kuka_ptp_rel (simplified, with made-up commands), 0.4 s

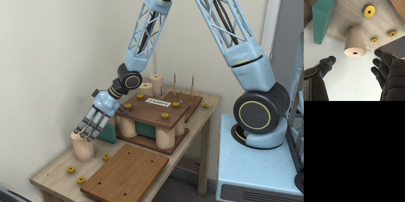R joints 23 27 11 131 -49 -21 -70, 702 -57 159, 64 20 -74, -29 96 0, 111, tips 0 -68 176, 30 66 178, 0 67 178, -30 66 178. Torso joints 503. Base. Camera 197 785 754, 23 -85 -47, -97 -25 -3

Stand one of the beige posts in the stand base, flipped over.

PTP_REL {A1 2.16, A2 5.64, A3 1.41, A4 -3.55, A5 -7.66, A6 -1.72, A7 -0.27}
GRIP(102.0)
SET_thumb({thumb_x 0.0, thumb_y 1.0, thumb_z -0.1})
SET_index({index_x 0.0, index_y -5.1, index_z -0.1})
SET_middle({middle_x 0.0, middle_y -6.3, middle_z -0.1})
SET_ring({ring_x 0.0, ring_y -5.1, ring_z -0.1})
